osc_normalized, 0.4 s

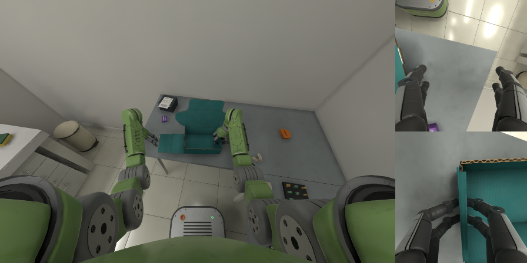R 551 -140 40, -1 17 -98, -2 98 17, 3, tips 18 -8 143, 18 10 143, -18 11 142, -18 -8 143. L 538 346 46, -1 7 -100, -3 100 7, 126, tips 18 74 147, 18 -74 147, -18 -74 147, -18 74 147. Base. Head 0 55. Camera 106 2 795, 57 0 -82, 0 -100 0

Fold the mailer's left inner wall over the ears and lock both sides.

[0.000, -0.006, 0.000, -0.009, 0.004, 0.006, 1.00, 0.000, 0.000, 0.000, 0.000, 0.000, 0.000, 0.000, 0.000, 0.000, 0.000, 0.000, 0.000, 0.007, -0.225, 0.059, -0.308, -0.011, 0.007, -1.00, 0.000, 0.000, 0.000, 0.000, 0.000, 0.000, 0.000, 0.000, 0.000, 0.000, 0.000, 0.000, 0.000, 0.000, 0.000, 0.000, 0.000]
